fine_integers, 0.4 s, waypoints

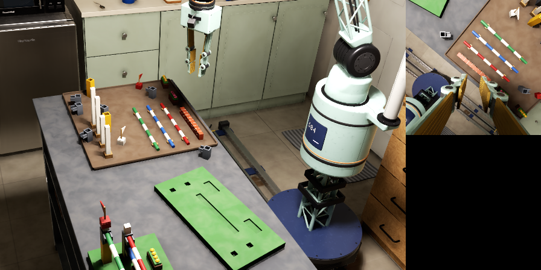R 658 -128 265, -1 0 -100, 54 -84 -1, 32. Base. Camera 1380 1344 1122, -38 -72 -58, -91 41 9
65784,-12783,26465,-30084,-8877,65,3176,0,0,0

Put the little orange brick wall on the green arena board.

65640,-13089,20329,-27602,-15032,-60,3171,2,7,-2
